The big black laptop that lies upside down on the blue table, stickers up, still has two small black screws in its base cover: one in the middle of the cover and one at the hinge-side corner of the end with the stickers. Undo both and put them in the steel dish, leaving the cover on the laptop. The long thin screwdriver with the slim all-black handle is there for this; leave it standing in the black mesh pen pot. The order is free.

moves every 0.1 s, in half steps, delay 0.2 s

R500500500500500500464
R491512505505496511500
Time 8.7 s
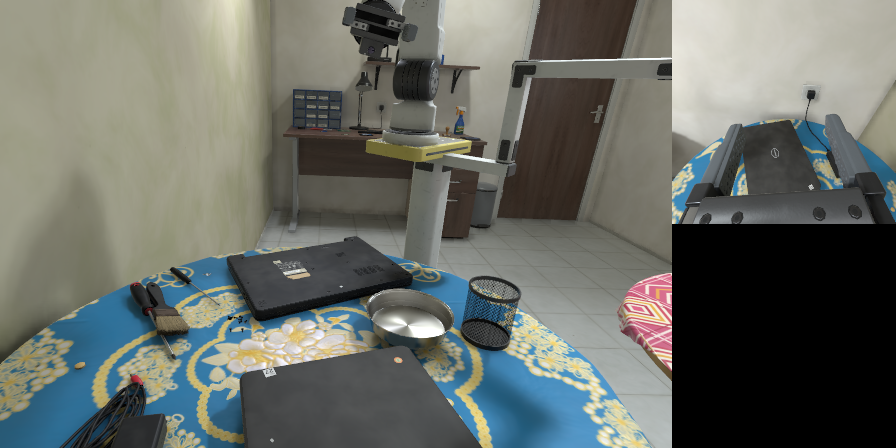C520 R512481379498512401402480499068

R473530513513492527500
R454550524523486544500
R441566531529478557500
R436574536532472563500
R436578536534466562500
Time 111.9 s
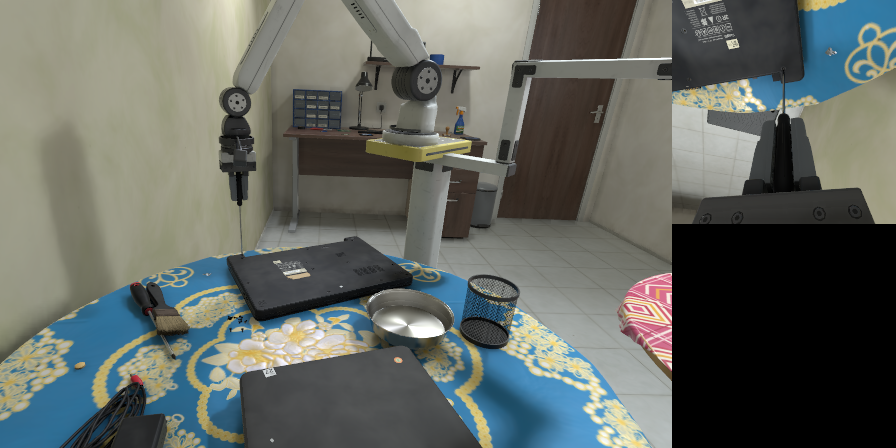C520 R450559446500600500406500467011

R502506500500554500500
R502508502
R502506500500500500500
hold
hold
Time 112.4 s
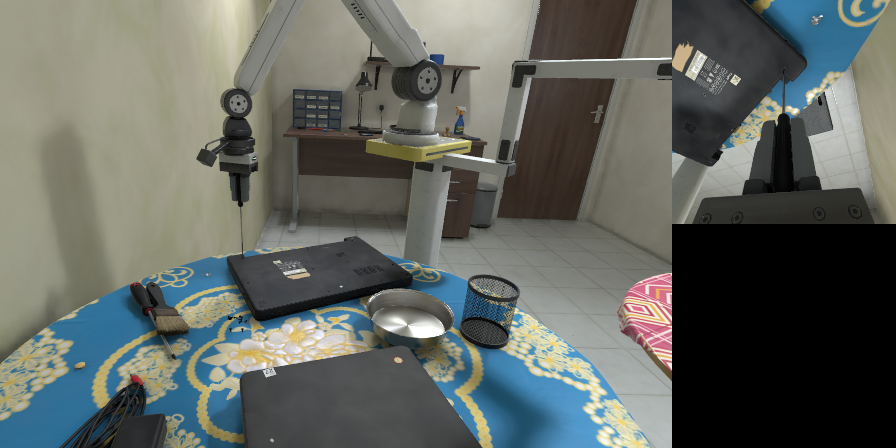C520 R450560446500600500404500526011

hold
hold
hold
R500506502500458500500
R500506500500418500500
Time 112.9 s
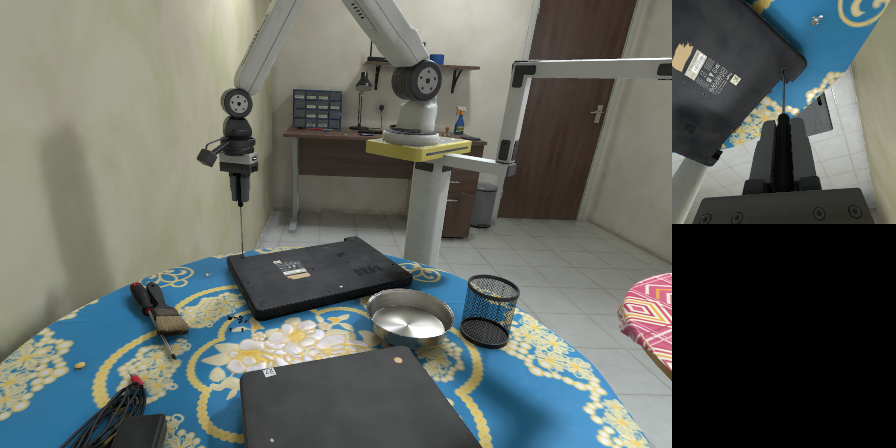C520 R450560446500600500403500526011

R498506500500400500500
R500506500500398500500
R500506500500396500500
R500506500500396500500
R500506500500396498500
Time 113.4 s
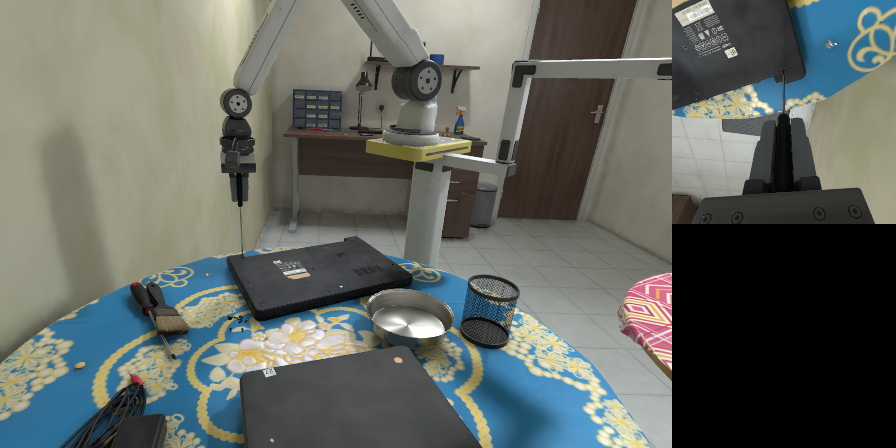C520 R450560446499600500410499457011

R500506500500398498500
R502506500500398500500
R502506498500396500500
R502506498500396500500
R502506500500396500500
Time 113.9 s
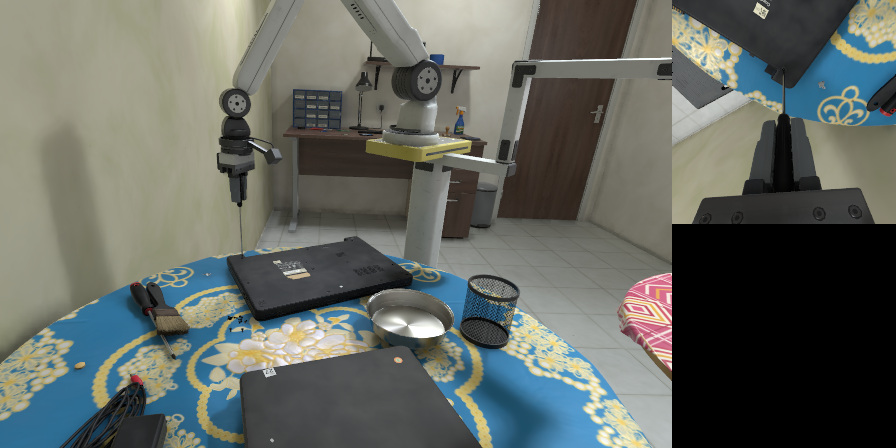C520 R449560445500600500469499405011

R502506500500396500500
R502506500502396500500
R504506500502396500500
R504506500500396500500
R504506502500398500500
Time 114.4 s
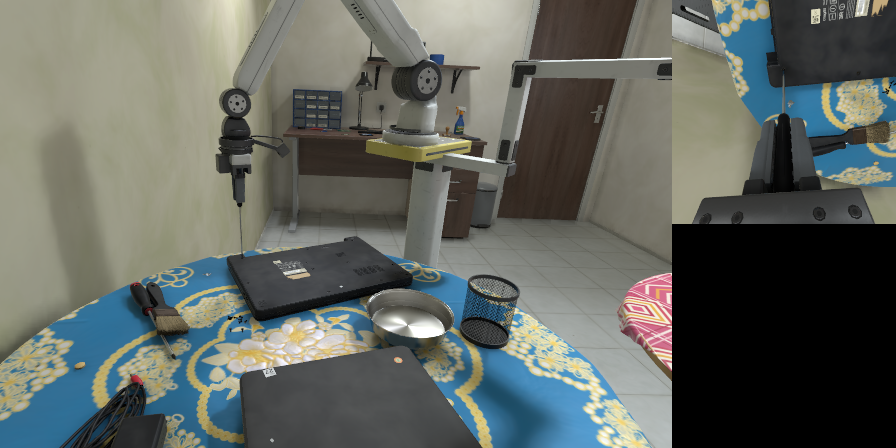C520 R450560445500600500556500417011

R504506502502398500500
R504506502502396500500
R502506502502396500500
R502506502502396500500
R502506502500396500500
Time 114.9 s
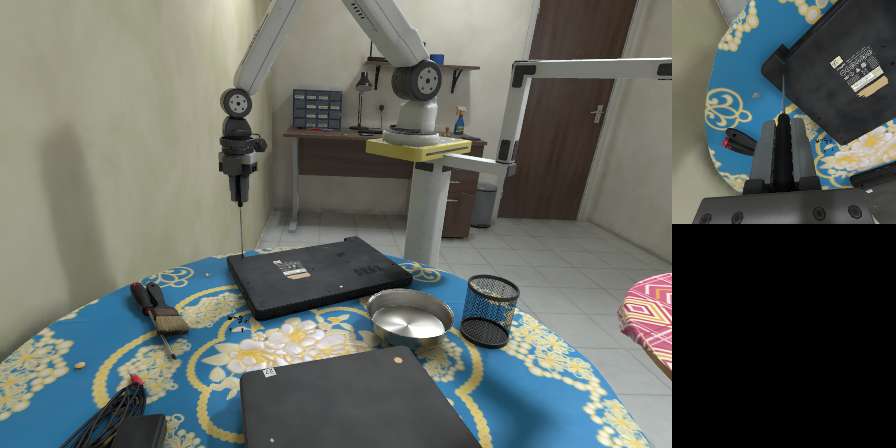C520 R450560445500600500600500492011

R502506502500396500500
R502506502500398500500
R502506502502398500500
R502506502500396500500
R502506502500396500500
